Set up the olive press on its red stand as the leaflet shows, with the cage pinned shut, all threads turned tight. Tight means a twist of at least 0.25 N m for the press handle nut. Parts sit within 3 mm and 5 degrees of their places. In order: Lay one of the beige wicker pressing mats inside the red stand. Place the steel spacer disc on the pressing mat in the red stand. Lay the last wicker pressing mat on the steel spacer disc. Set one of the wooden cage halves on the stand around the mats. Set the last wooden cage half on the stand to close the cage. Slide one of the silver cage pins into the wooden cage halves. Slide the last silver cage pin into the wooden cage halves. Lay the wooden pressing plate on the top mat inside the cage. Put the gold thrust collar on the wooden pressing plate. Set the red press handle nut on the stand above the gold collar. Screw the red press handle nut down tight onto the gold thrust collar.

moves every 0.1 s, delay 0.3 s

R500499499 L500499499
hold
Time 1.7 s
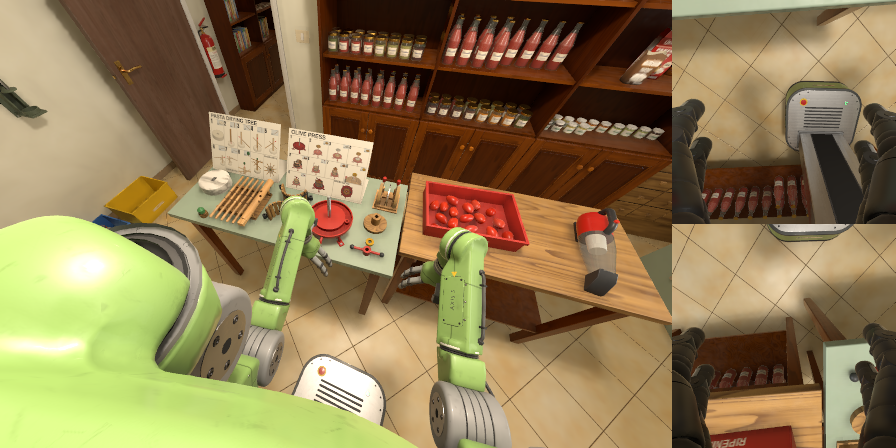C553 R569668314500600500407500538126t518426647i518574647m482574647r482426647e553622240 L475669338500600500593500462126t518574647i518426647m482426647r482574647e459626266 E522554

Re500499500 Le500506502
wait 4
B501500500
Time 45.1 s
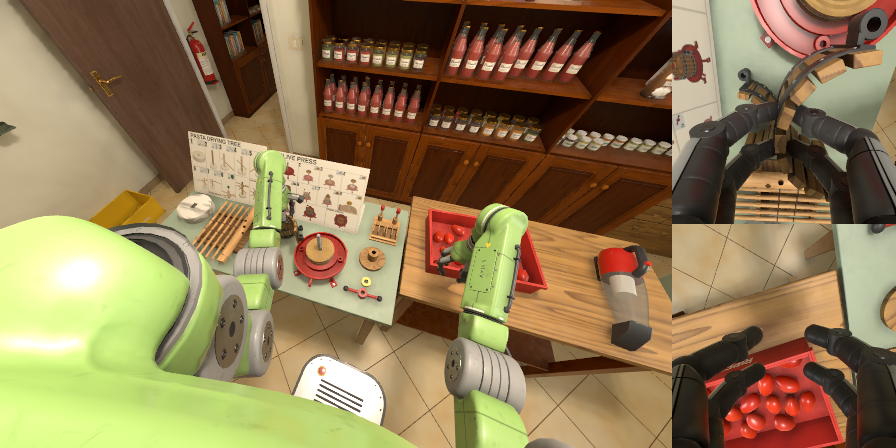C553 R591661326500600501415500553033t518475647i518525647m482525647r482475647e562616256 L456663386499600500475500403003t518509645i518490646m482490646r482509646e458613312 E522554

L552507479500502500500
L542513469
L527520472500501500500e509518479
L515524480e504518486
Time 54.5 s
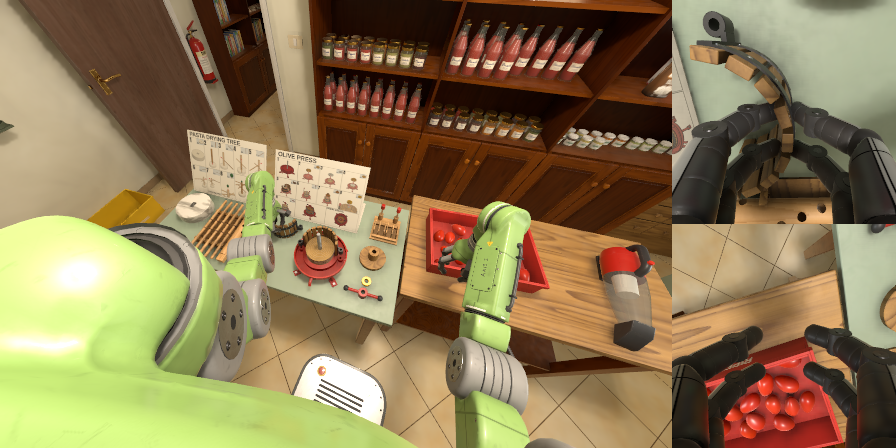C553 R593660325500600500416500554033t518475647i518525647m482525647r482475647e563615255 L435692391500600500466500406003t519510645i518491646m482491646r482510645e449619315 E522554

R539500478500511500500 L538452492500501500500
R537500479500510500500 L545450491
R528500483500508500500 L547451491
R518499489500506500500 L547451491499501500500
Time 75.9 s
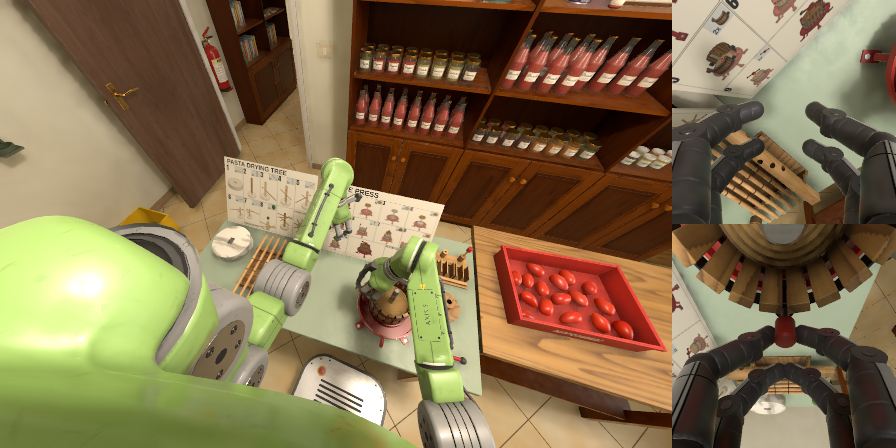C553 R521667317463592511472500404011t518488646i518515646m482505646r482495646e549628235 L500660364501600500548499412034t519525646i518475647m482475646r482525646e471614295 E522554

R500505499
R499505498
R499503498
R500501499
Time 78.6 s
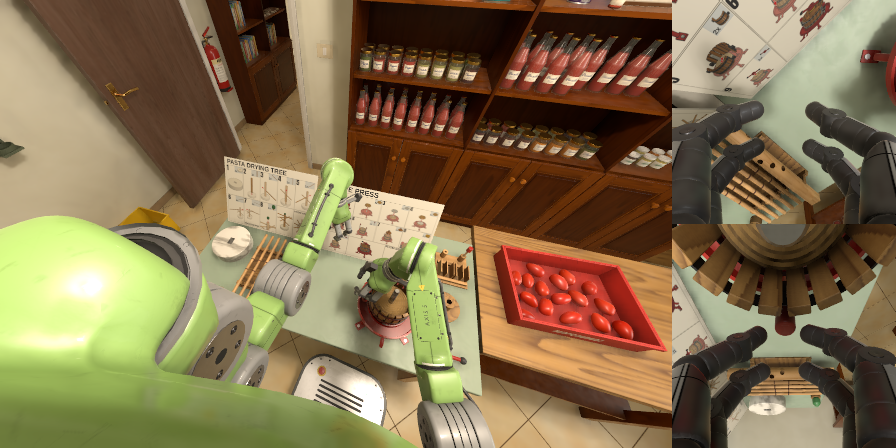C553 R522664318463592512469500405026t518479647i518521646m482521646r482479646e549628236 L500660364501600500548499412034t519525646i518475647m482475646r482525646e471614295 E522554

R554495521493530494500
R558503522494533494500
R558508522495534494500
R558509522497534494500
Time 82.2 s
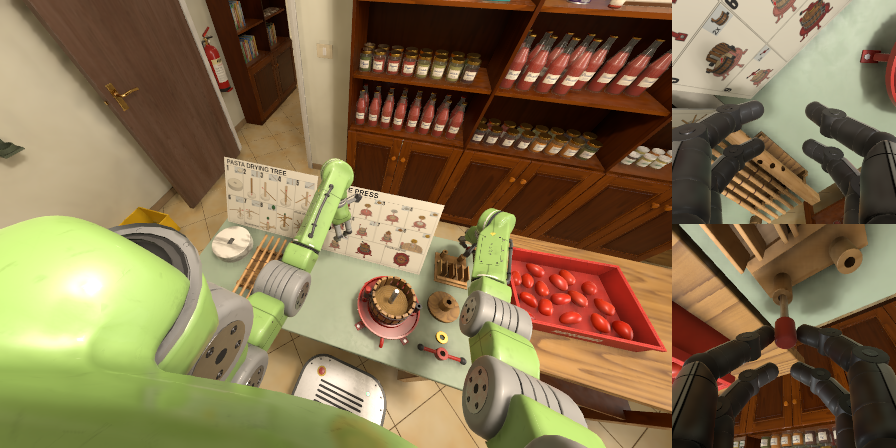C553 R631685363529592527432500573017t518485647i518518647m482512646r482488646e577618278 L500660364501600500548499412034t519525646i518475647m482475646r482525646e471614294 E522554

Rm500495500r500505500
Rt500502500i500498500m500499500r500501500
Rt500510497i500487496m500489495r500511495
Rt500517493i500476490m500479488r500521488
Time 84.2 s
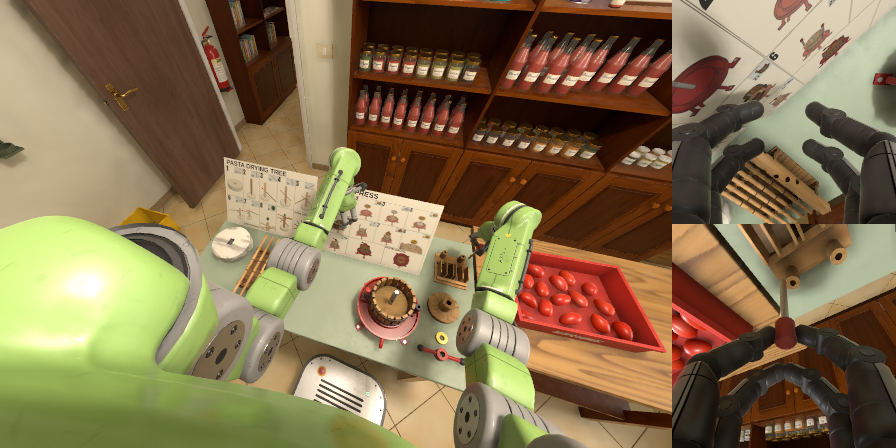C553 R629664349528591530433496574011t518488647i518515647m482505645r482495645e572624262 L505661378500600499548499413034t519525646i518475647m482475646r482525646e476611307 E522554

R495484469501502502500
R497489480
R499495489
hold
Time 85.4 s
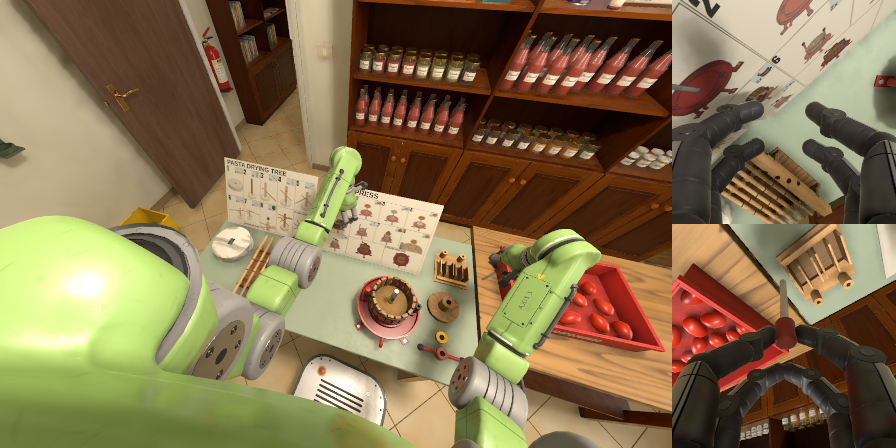C553 R625651325526591533436490577011t518488647i518515647m482505645r482495645e567627248 L505661378500600500548500413034t519525646i518475647m482475646r482525646e476611308 E522554

B496498500
B486493500
R499498497 B472486500
L500496493 B461481500
B454478500
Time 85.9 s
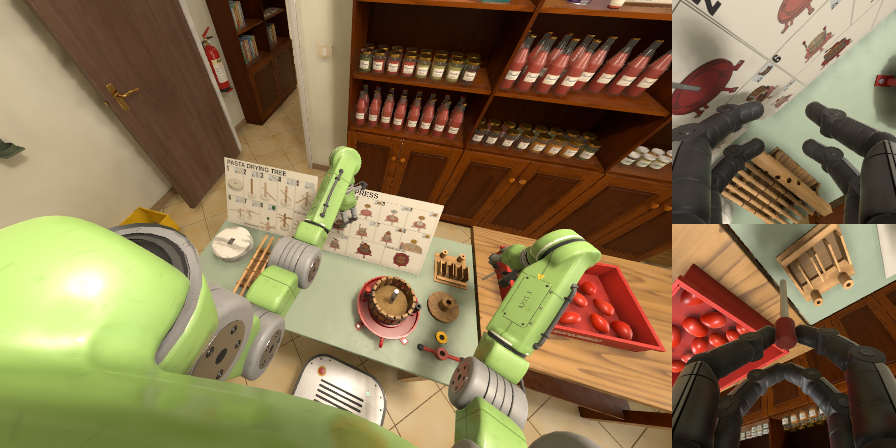C554 R625651325526591533436490577011t518488647i518515647m482505645r482495645e567627245 L505661378500600500548500413034t519525646i518475647m482475646r482525646e476611305 E522554

B453477500
B458479500
R500502504500500500500 B469485500
B483492500
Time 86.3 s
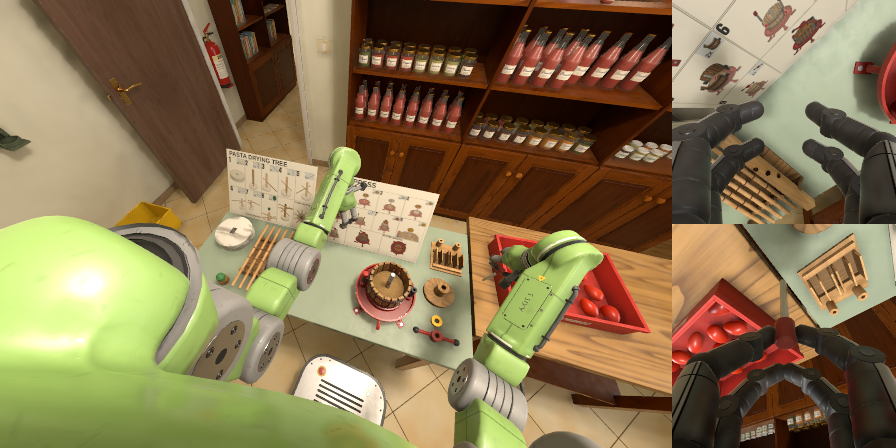C553 R625650324526591533436490577011t518488647i518515647m482505645r482495645e567628244 L505661377500600500548500413034t519525646i518475647m482475646r482525646e476612303 E522554

hold
hold
hold
hold
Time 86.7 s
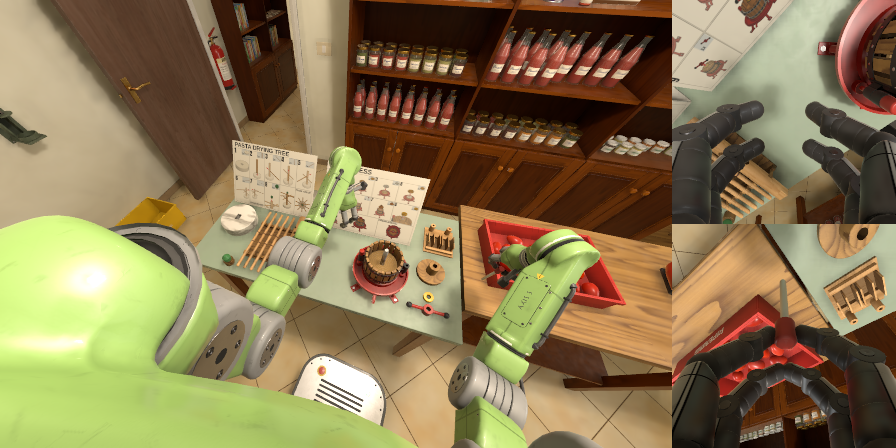C553 R625650327526590534436489576011t518488647i518515647m482505645r482495645e566628252 L505660380500600501548501413034t519525646i518475647m482475646r482525646e476612312 E522554

R500497493
hold
hold
hold
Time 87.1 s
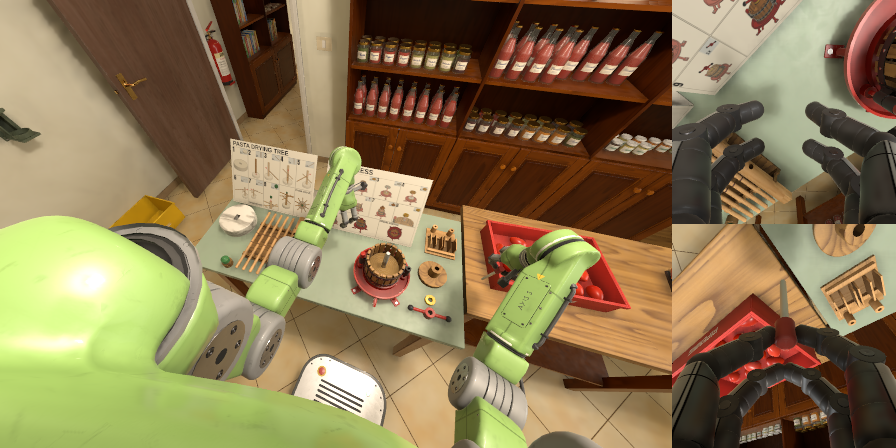C554 R625651324526591533436490577011t518488647i518515647m482505645r482495645e567627246 L505661377500600500548499413034t519525646i518475647m482475646r482525646e476611305 E522553

hold
hold
E491501
E467503
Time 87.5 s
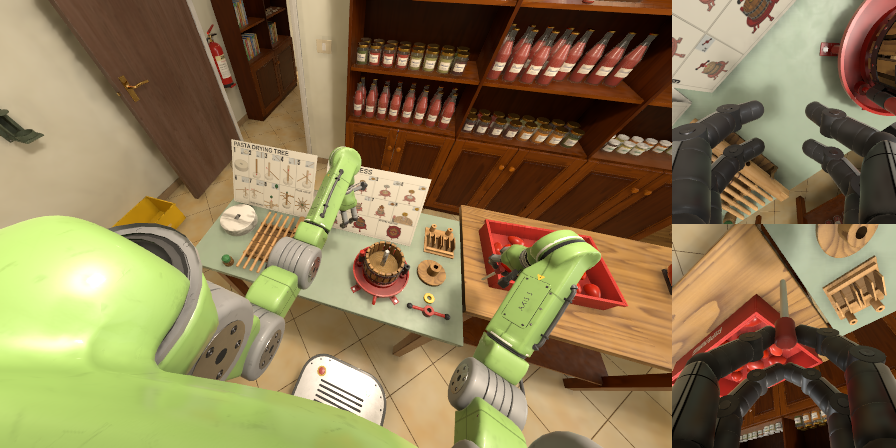C553 R625651326526590534436490577011t518488647i518515647m482505645r482495645e567628249 L505661379500600500548500413034t519525646i518475647m482475646r482525646e476612309 E522554

E436506
E412508
E407508
Rm500474484r500525484 E424507
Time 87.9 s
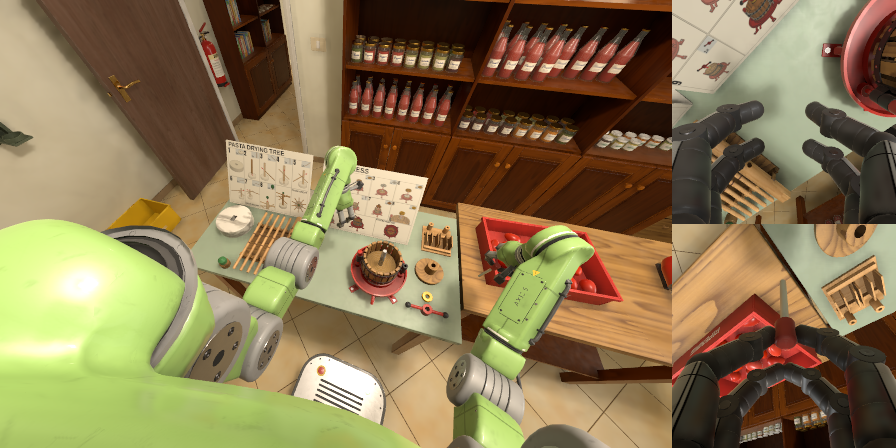C554 R618651334523591535431490572011t518488647i518515647m482505645r482495645e565627253 L494661378500600500555500416034t519525646i518475647m482475646r482525646e471611305 E518554

Rt500520490m500475484
hold
Rm500476484r500524485
Rm500477484r500523484
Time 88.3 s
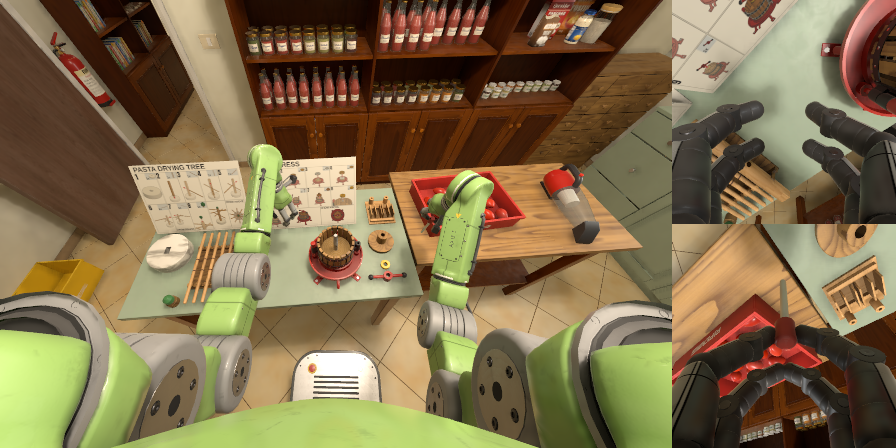C556 R573650371509591541410490542011t518488647i518515647m482505645r482495645e554627276 L442660368500600500581500442034t519525646i518475647m482475646r482525646e446611291 E497556

hold
Rm500478485r500522485
Rm500479486r500521486
R497499498500502500500m500478486r500522486
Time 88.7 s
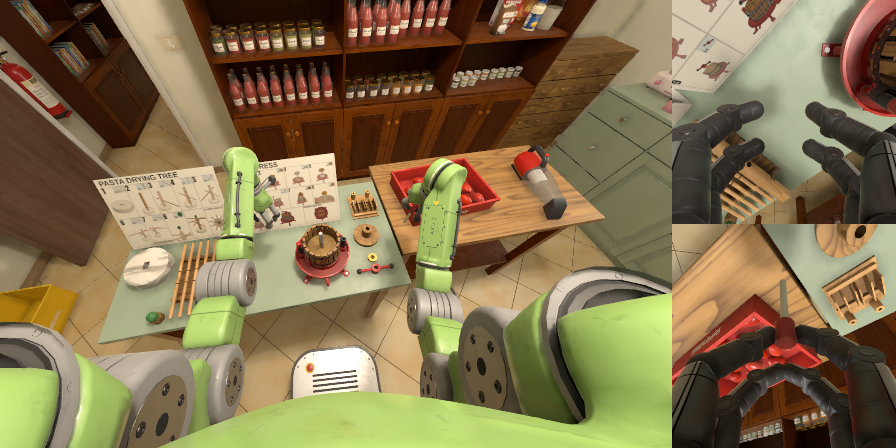C556 R568650374507591542408490538011t518488646i518515647m482505645r482495645e552627278 L437660365500600500584500445034t519525646i518475647m482475646r482525646e444611289 E495556

R489498495499505500500m500477486r500523486
R478496492497510501500
R466495489496515501500m500476486r500524486
R457495487496520500500
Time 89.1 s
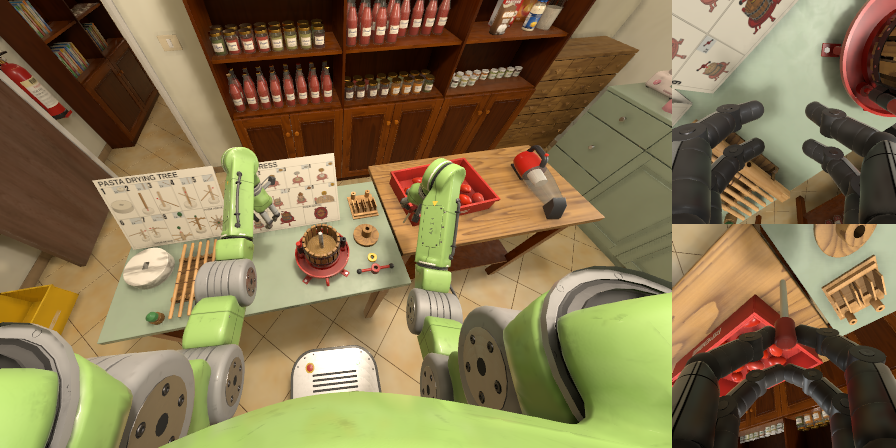C556 R565650373509591541410490541011t518488646i518515647m482505644r482495644e551627278 L437660365500600500584500445034t519525646i518475647m482475646r482525646e444611289 E495556

R449494485495524500500m500475486
R443493483495527500500r500525486
R442492483496528499500m500476486r500524486
R442493483497528498500m500475486r500526486
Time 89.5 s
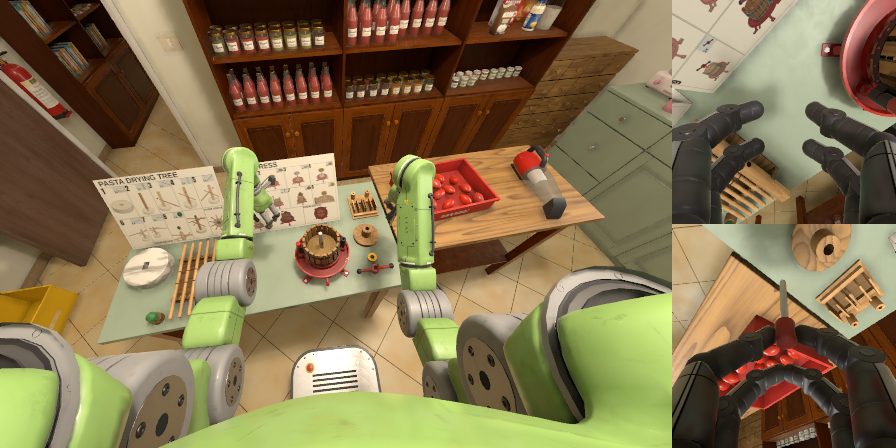C556 R548648368519593531425493566011t518488646i518515647m482505644r482495644e544625279 L437660365500600500584500445034t519525646i518475647m482475646r482525646e444611289 E495556

R443493484498527497500
R447495485498525496500
R457501487499520497500
R470507490500514498500m500473485r500526485
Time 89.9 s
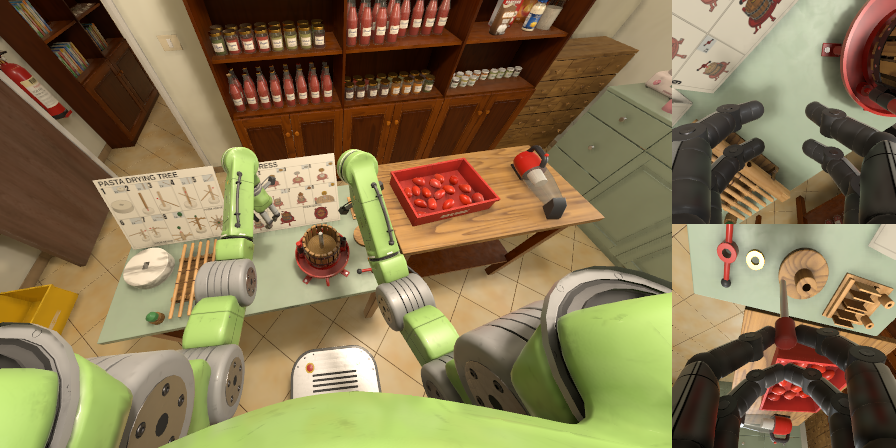C556 R523645360532593517459498591011t518488646i518515647m482505645r482495645e532617284 L437660365500600500584500445034t519525646i518475647m482475646r482525646e444611289 E495556

R485512493500508499500
R496512497
R501507499
hold
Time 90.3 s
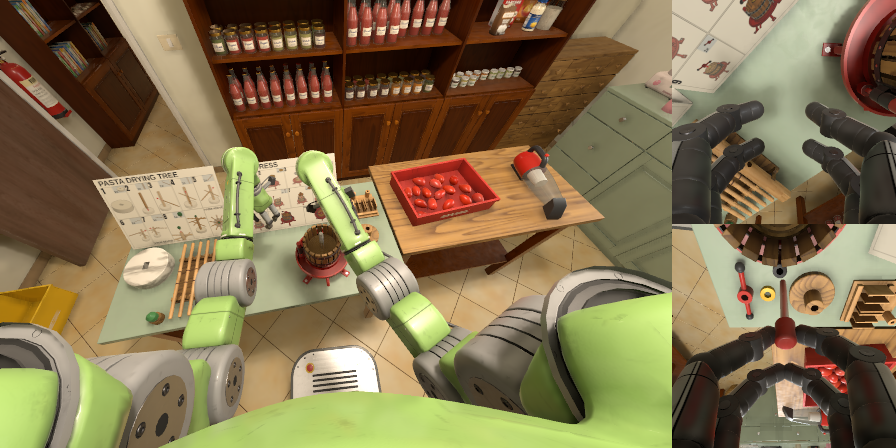C556 R510648356540591508481500598011t518488646i518515647m482505645r482495645e525610287 L437660365500600500584500445034t519525646i518475647m482475646r482525646e445611289 E495556

hold
hold
hold
R501500498500500501500
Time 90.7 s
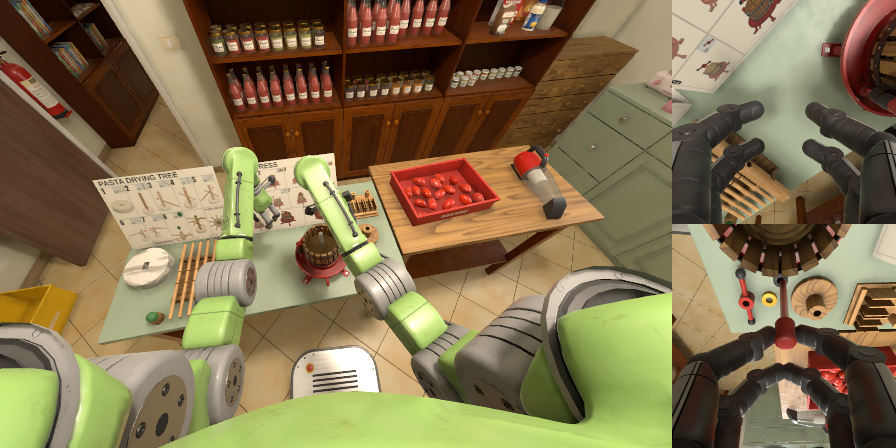C556 R509650356539592507481500598011t518488646i518515647m482504646r482495645e524612287 L437660365500600500584500445034t519525646i518475647m482475646r482525646e444611289 E495556

R503501496
R504502496500500501500
R502503497e502502499
R501505498e501502500
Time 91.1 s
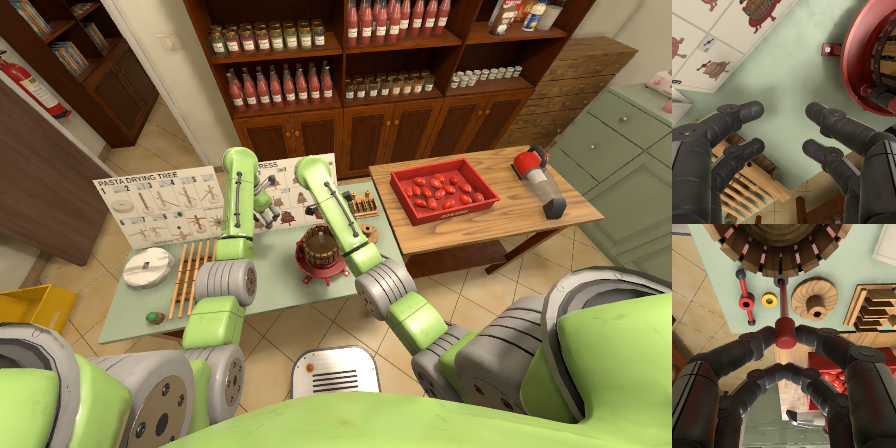C556 R510650355539592507481500598011t518488646i518515647m482504646r482495645e525613287 L437660365500600500584500445034t519525646i518475647m482475646r482525646e444611289 E495556

R501505499e501502500
R501505499e501502500
R500504499e501501500
R500504499501500501500e501501500
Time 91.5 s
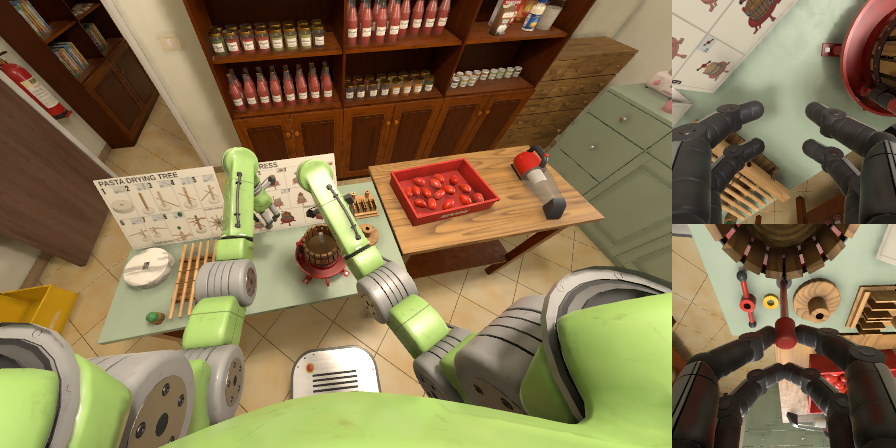C556 R510653355538592507481500598011t518488646i518515647m482504646r482495645e525614286 L437660365500600500584500445034t519525646i518475647m482475646r482525646e444611289 E495556

R501505499e501502500
R501505498e500502501
R501505498
R500505499
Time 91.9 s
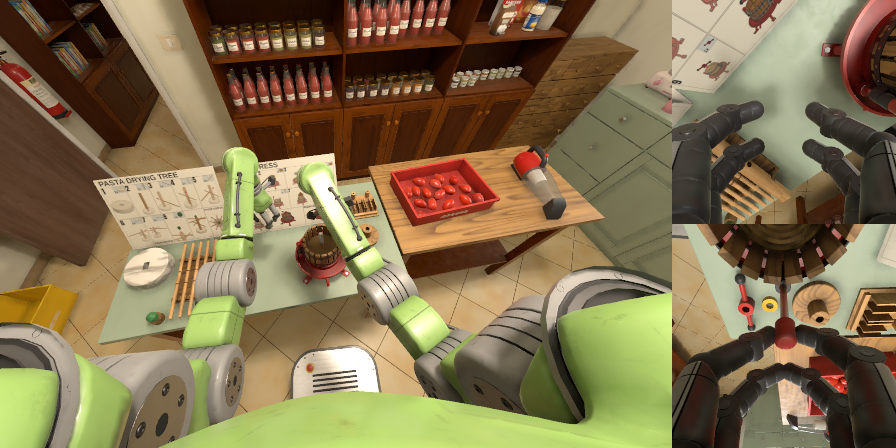C556 R510655355537592508481499598011t518488646i518515647m482504646r482495645e526614285 L437660365500600500584500445034t519525646i518475647m482475646r482525646e444611289 E495556

R500505499
R500504499
R501504499e500499501 Le500501502
R501505499
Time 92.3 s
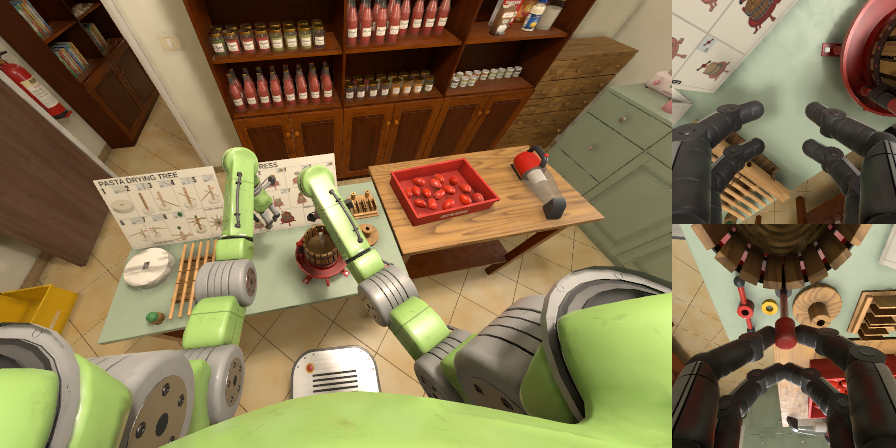C556 R510658355537592508481499598011t518488646i518515647m482504646r482495645e526616285 L437660365500600500584500445034t519525646i518475647m482475646r482525646e444611289 E495556

R501505499
R501505498
R501504499
R500505499
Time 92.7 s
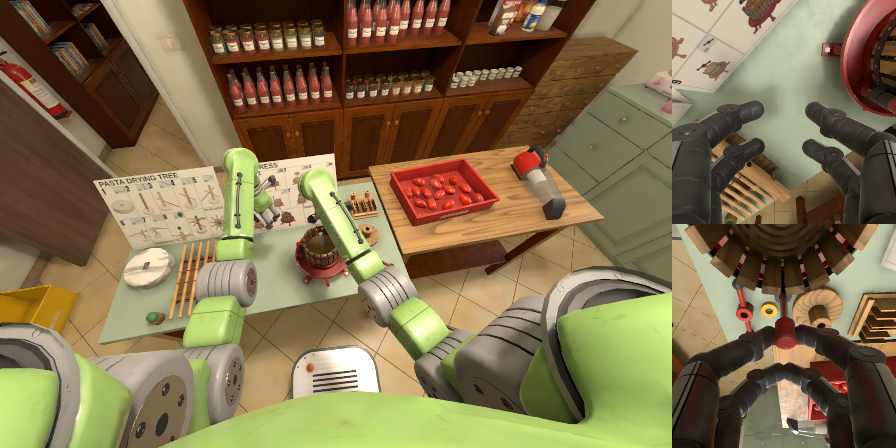C556 R510660355537592508481499598011t518488646i518515647m482504646r482495645e526617285 L437661365500600500584500445034t519525646i518475647m482475646r482525646e444612289 E495556

R500505499
R501504499
R501504498
R501505498
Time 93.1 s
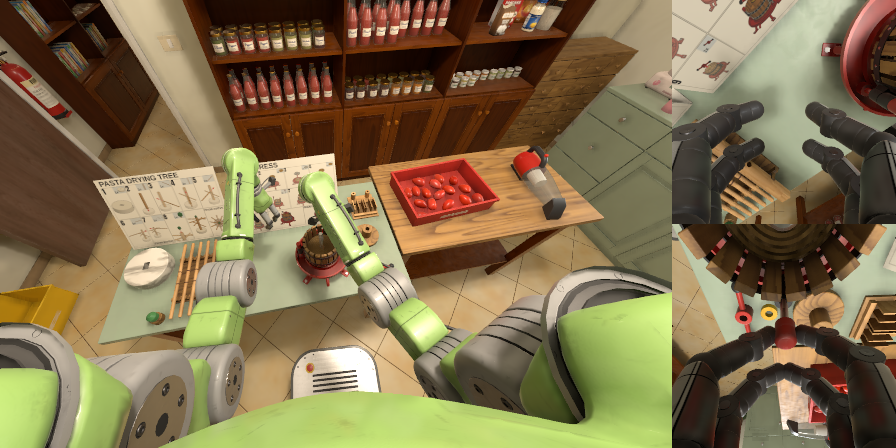C556 R510663355537592508481499598011t518488646i518515647m482504646r482495645e526618284 L437661365500600500584500445034t519525646i518475647m482475646r482525646e444612289 E495556

R501505499
R501505499
R501505499
R500504499
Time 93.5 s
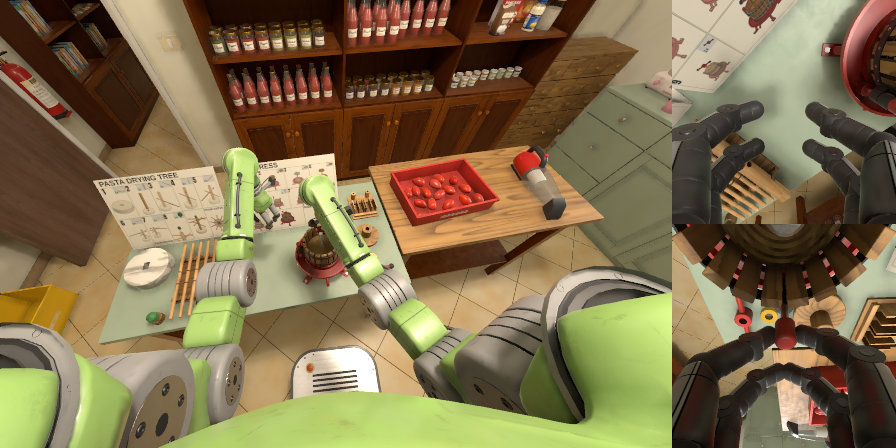C556 R510665355537592508481499598011t518488646i518515647m482504646r482495645e526620284 L437661365500600500584500445034t519525646i518475647m482475646r482525646e444612289 E495556

R500505498
R501505498
R501504499
R500505499
